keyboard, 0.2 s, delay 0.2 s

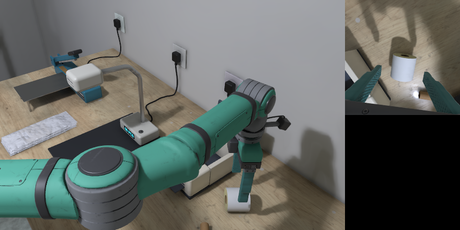R 181 666 595, 0 100 0, 0 0 -100, 94. Camera 767, 0 59 81, 100 0 0

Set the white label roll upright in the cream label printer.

> f26 s1
